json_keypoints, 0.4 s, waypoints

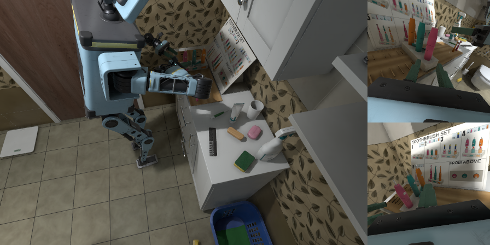R 435 -30 147, 95 25 -16, 25 -97 0, 0. L 408 157 79, 55 -81 -20, -83 -56 0, 40. Base. Camera 11 -904 974, 23 50 -84, 92 -39 1
{"right": {"points": [320.7, -60.1, 166.5, 432.7, -20.3, 147.3, 437.8, -39.6, 147.4]}, "left": {"points": [342.4, 254.0, 103.1, 383.6, 140.0, 78.6, 433.2, 173.6, 78.8]}, "base": [0.0, 0.0, 0.000]}

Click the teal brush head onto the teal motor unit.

{"right": {"points": [326.7, -50.4, 154.7, 435.8, 0.8, 135.4, 446.9, -41.8, 135.6]}, "left": {"points": [342.5, 253.9, 102.8, 383.7, 139.9, 78.3, 433.3, 173.5, 78.6]}, "base": [0.0, 0.1, 0.000]}
